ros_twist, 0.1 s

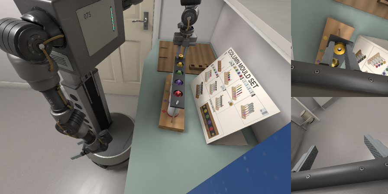R 16 -326 587, -71 -60 -37, -47 79 -39, 110. L 437 260 1056, 0 0 -100, 93 37 0, 24. Base. Camera 541 -473 1487, -26 62 -74, 91 42 2

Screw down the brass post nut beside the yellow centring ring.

right_twist: {linear: {x: 0.000, y: 0.000, z: 0.000}, angular: {x: 0.00, y: 0.00, z: 0.00}}
right_gripper: {position: 0.110}
left_twist: {linear: {x: 0.000, y: 0.000, z: 0.000}, angular: {x: 0.00, y: 0.00, z: -2.14}}
left_gripper: {position: 0.021}
cmd_vel: {linear: {x: 0.000, y: 0.000}, angular: {z: 0.00}}
